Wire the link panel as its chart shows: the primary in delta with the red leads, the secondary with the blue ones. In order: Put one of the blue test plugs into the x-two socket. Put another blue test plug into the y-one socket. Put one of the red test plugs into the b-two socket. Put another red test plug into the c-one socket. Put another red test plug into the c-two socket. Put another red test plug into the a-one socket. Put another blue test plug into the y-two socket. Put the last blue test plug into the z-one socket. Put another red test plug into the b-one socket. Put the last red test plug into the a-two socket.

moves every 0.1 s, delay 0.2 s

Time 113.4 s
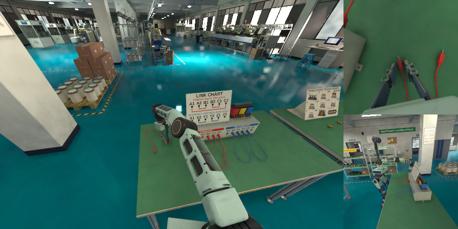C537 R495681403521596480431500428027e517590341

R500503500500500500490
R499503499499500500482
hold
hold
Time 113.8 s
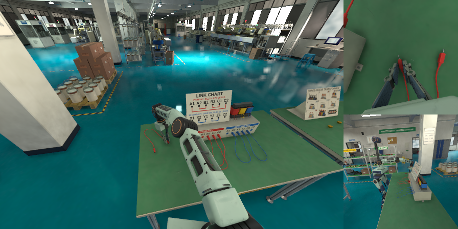C537 R495681403521596480431500428013e516590341

hold
hold
hold
hold
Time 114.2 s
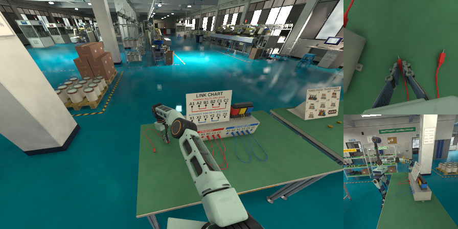C537 R495681403522596480430500428012e516591341

R500501499
R500499499
R502493499500499501500
R505487499500498500500
R509481497500495500500
R513480495500490500500
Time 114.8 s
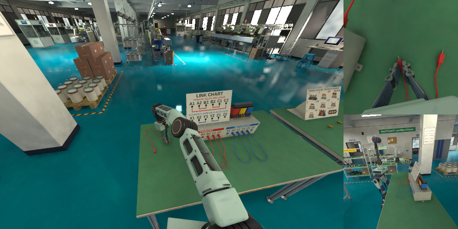C537 R496679402521596480431500427012e519586341

R520480492500484500500
R524483489500478500500
R527485487500473501500
R530486485499470500500e529458488
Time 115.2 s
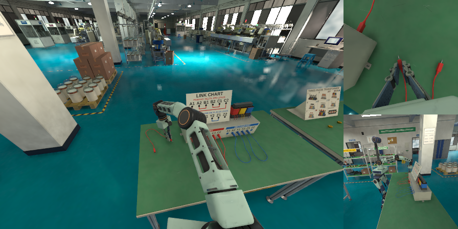C537 R503671399525596485447501416012e528569340

R531487485499469500500e527460485
R531488485499469500500
R532487484499469500500
R532488485499470500500
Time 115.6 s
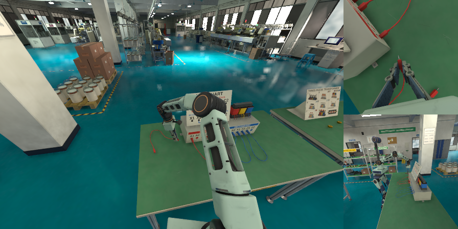C537 R516665393529596498490501400012e541551333

R532490487500469500500
R532492488500469500500
R532496491499470500500
R531500494499470500500
